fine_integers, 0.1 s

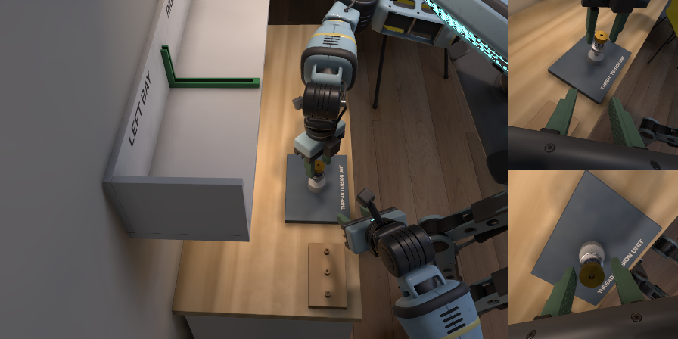R 494 -35 92, 0 -1 -100, -73 -68 1, 45. L 436 129 131, 27 -74 -62, -94 -34 -1, 42. Base. Camera 582 700 1020, 5 -62 -78, -100 -1 -6
49386,-3522,9220,28691,-12543,17,4473,43592,12865,13069,20032,-14108,9812,4158,0,0,0

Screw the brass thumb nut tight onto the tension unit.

49405,-3456,9314,28680,-12644,29,4472,43587,12878,13063,20031,-14106,9812,4158,2,9,3
